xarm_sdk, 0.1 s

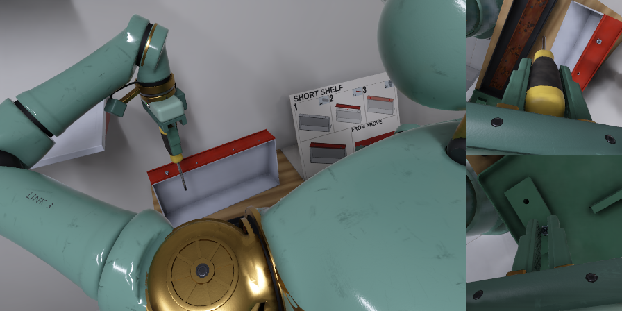R 357 -231 921, 11 35 -93, 97 -24 2, 9. L 396 265 1213, 0 0 -100, 95 32 0, 29. Base. Camera -80 229 1568, 74 -15 -66, -25 -97 -7
right.set_servo_cartesian([357.4, -230.9, 920.7, 178.8, -21.4, 76.3])
right.set_gripper_position(72)
left.set_servo_cartesian([395.5, 264.7, 1212.8, 180.0, 0.0, 108.9])
left.set_gripper_position(224)
base.move(0.0, 0.0, 0.0)

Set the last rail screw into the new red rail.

right.set_servo_cartesian([380.6, -201.9, 946.3, 178.9, -21.4, 69.8])
right.set_gripper_position(52)
left.set_servo_cartesian([395.8, 265.0, 1212.6, 180.0, 0.0, 108.9])
left.set_gripper_position(1)
